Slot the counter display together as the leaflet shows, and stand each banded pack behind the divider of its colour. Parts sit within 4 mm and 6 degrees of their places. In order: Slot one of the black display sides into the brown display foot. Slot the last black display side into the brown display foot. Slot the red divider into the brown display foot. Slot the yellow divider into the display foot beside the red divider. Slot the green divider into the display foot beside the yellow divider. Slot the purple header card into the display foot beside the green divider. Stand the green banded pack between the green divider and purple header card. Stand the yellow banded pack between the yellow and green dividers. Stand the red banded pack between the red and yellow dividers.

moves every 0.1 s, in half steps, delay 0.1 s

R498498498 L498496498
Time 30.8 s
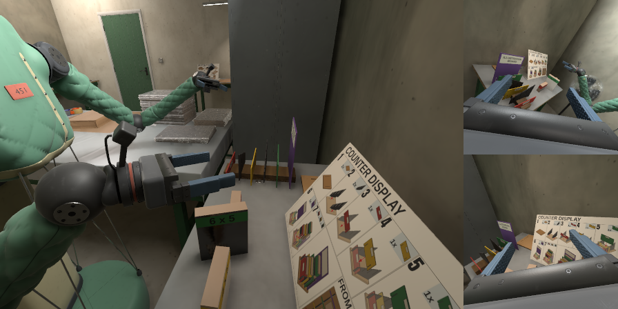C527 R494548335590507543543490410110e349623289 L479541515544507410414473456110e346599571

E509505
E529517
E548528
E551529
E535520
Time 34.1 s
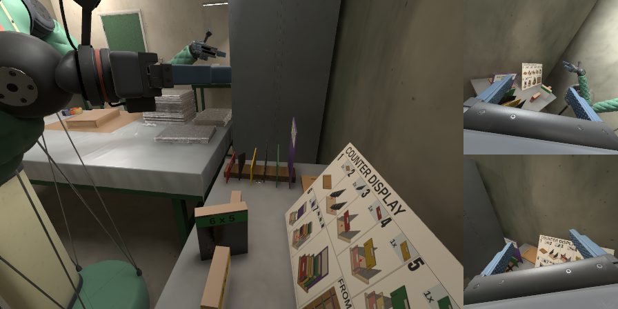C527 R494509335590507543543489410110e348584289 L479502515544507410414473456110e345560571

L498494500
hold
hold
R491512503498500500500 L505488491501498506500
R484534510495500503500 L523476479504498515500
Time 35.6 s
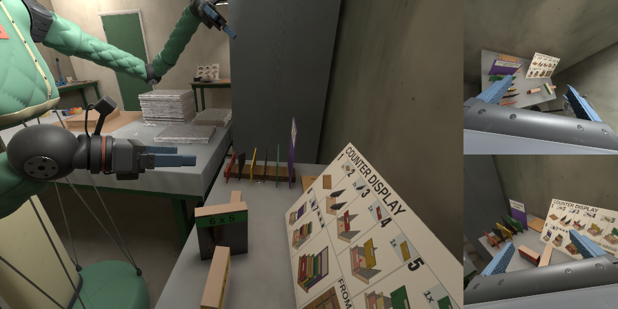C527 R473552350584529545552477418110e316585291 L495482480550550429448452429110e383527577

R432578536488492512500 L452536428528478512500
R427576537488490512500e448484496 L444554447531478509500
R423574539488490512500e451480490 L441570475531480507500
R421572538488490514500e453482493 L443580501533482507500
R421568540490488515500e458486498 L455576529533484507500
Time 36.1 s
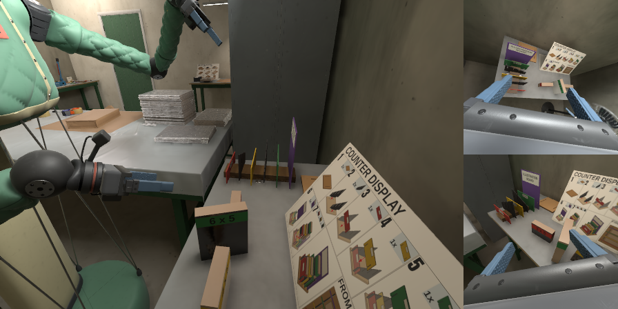C527 R453575361576544548562474426110e295580290 L482496463557572460472472408110e391521575

R419566542489488517500e462484498 L468568550536486506500
R418560544491488517500e466486497 L481552556532488503500
R416558546491486519500e470486497 L492536553528490502500
R416554546491486521500e480490497 L496520538518494503500
R420548544492486523500e488492496 L500504516508498501500
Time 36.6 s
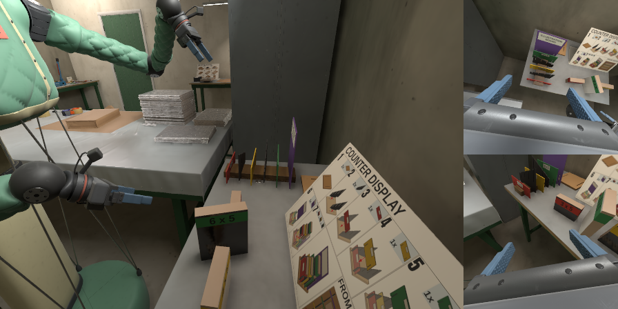C527 R433591371564558551572478435110e285576290 L476510475557581487483497402110e387518580

R431540540495486521500e500498498
R446528532495488519500e509502497
R469514517498494514500e512506498
R487504506499498506500
hold
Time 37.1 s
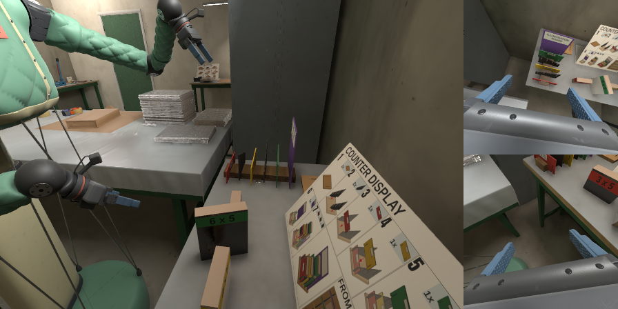C527 R418601381547571553581488443110e282575290 L477511477557582491484500401110e386517580

hold
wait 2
R498496500 L494496497
R496496499
R496496497 L496496497
hold
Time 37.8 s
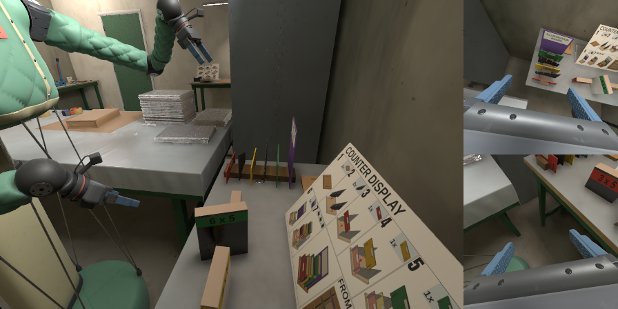C527 R417601381547571553582488443110e282575289 L476511477557582491484500401110e386517580

hold
hold
Le501490504
Le502466514
R498498500 Le501448520
Le501442520
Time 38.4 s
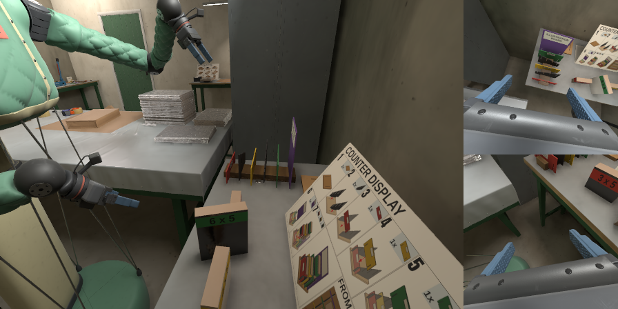C527 R417601381547571553582488443110e282575289 L476511477557582491484500401110e386514582

Le501442518
Le499446518
Le500446516
Le502444512
Le502444510
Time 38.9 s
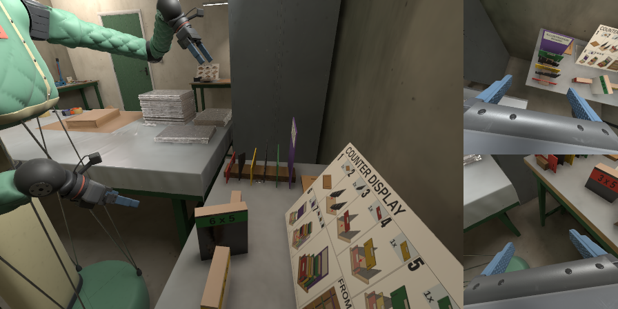C527 R417601381547571553582488443110e282575289 L476511477557582491484500401110e386498588

Le500448510
Le501448508
L496496497e503448505
Le503446505
Le501448504
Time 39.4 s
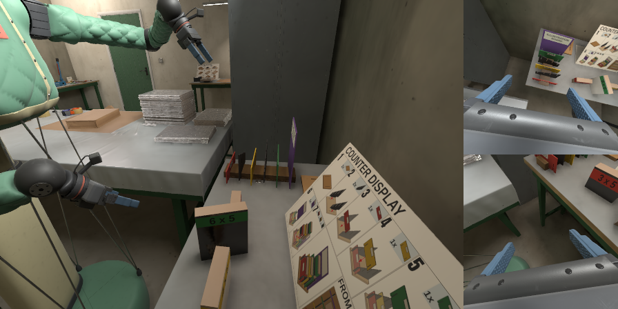C527 R417601381547571553582488443110e282575289 L476511477557582491484500401110e385484591

Le502448502
Le502446502
Le502450502
Le502452498
Re510500500 Le503450496
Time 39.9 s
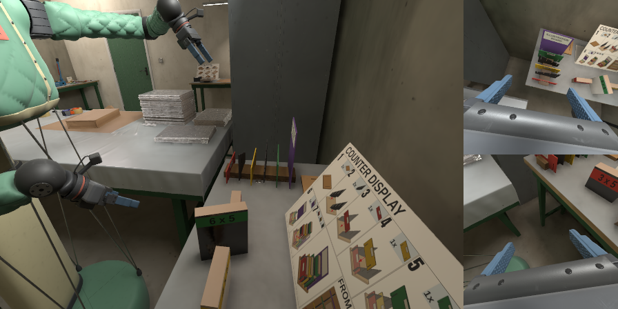C527 R417601381547571553582488443110e282575289 L476511477557582491484500401110e385469592

Le503456496
hold
hold
hold
hold
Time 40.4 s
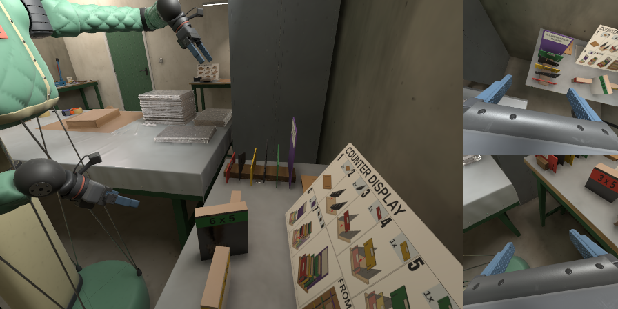C527 R417601381547571553582488443110e283574289 L476511477557582491484500401110e385460592

hold
B504499496
B511498489
B519497481
B525496475
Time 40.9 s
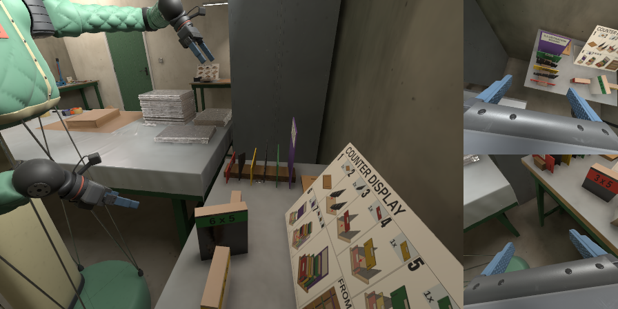C527 R419600379548571552580488442110e283575289 L480510473557581489482500402110e389460591

B530494470
B536493464
B539492461
B542491458
B542491457
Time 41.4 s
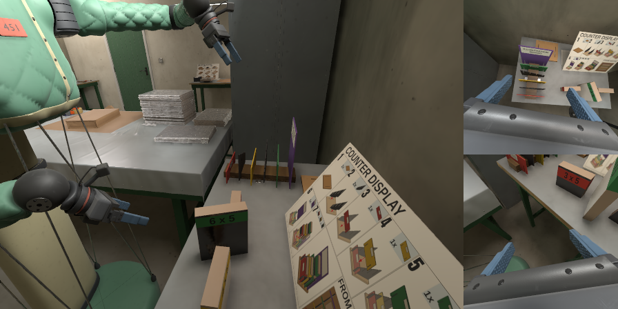C527 R434601361555571544571488431110e286575292 L509511446554582481468500405110e437460574

B542492458
B540492460
B537492462
B532494467
L496496499 B526495474
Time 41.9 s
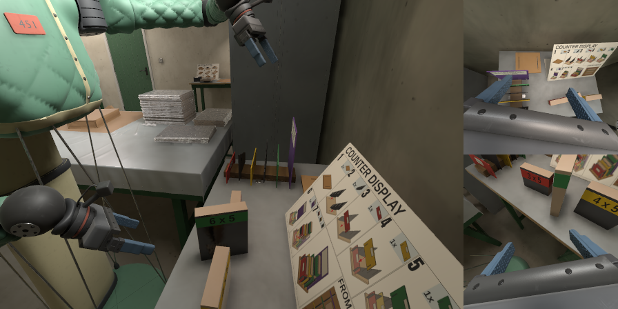C527 R446601341560571536561488421110e289574295 L532511415551582474455500411110e479460552

B521496479
B514498486
hold
hold
hold
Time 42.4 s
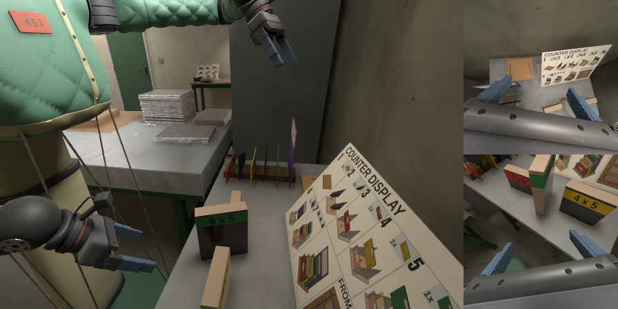C527 R449601335562571533557488419110e290574295 L537511404550582472451500413110e491460545

hold
hold
hold
hold
hold
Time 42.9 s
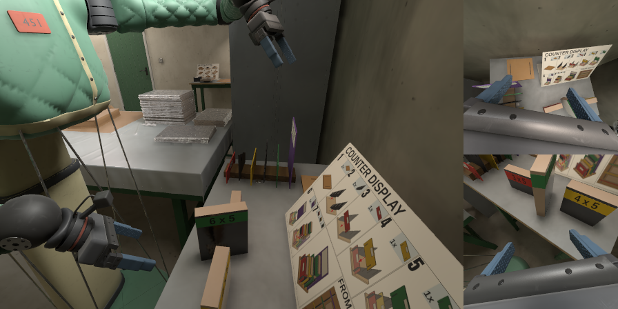C527 R449601335562571533557488419110e291575295 L538511405550582472451500413110e491460544

hold
hold
L496518511500496500500
L496542521500490502460
L496556529498480502460
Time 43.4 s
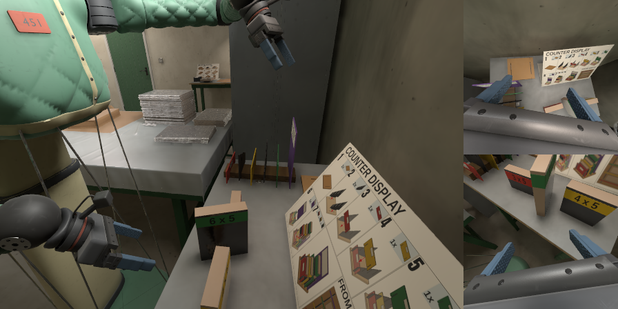C527 R449601335562571533557488419110e291574295 L537514406550582473453500412110e491461545

L496558531497470505460e500528500
L496554529497464505460e505524495
L495548527499462504460
L493548526499462504464
L495546526497462507500
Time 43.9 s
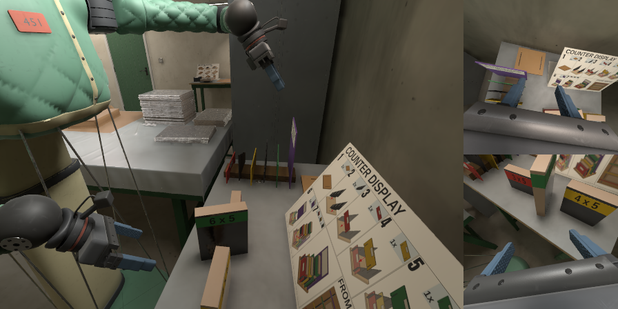C527 R449601335562571533557488419110e291574296 L537529415553584486481496402050e490469546

L495546527497462507500
L495546527499462504500e510520488
L493544526499462504500
L493546526497462507500
L493546526497464507500
